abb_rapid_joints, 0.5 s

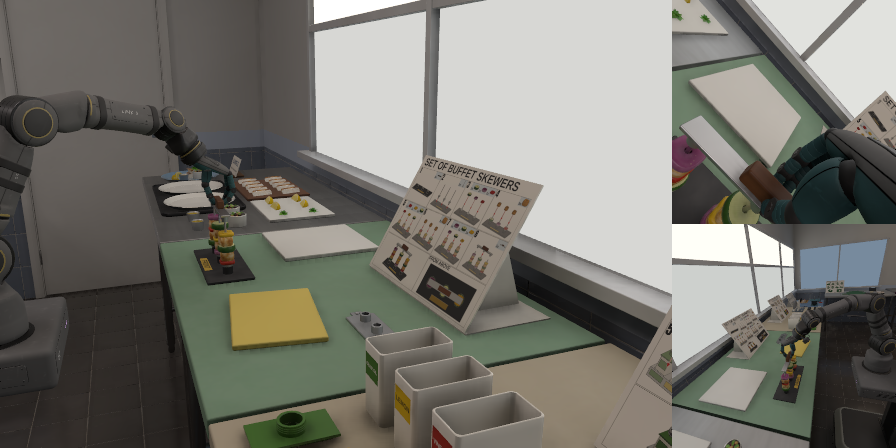R joints -25 19 8 83 -27 48 44, 532 238 166, 0 0 -100, 100 2 0, 11, tips 12 27 104, 17 50 105, 4 50 105. Torso joints 487. Base. Camera 337 -1194 473, 32 91 -25, 94 -33 -1
MoveAbsJ [-24.9,19.2,7.9,82.7,-27.3,48.5,43.7], vmax, fine, tool0;
g_MoveTo 10.7;
Set_thumb [12.1,26.9,104.1];
Set_index [16.7,50.0,105.0];
Set_middle [3.7,50.4,105.2];
Set_torso [487.2];
Set_base [0.0,0.0,0.0];

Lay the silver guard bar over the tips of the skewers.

MoveAbsJ [-25.0,19.5,7.6,84.2,-27.9,46.8,44.6], vmax, fine, tool0;
g_MoveTo 0.0;
Set_thumb [13.6,45.9,97.1];
Set_index [16.5,37.2,100.1];
Set_middle [3.3,43.7,102.4];
Set_base [0.0,-0.1,0.0];
